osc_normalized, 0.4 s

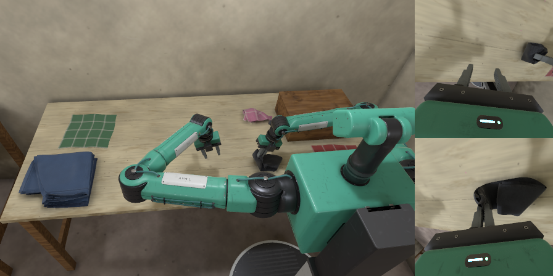R 486 94 81, 0 27 -96, 1 -96 -27, 5. L 452 347 160, 0 -26 -97, 2 -96 26, 51. Base. Camera -359 505 1169, 67 -11 -74, -13 -99 3

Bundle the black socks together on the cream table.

[0.008, -0.227, 0.006, 0.366, 0.002, -0.002, 0.94, 0.000, 0.000, 0.000, 0.000, 0.000, 0.000, 0.07, 0.000, 0.000, 0.000]
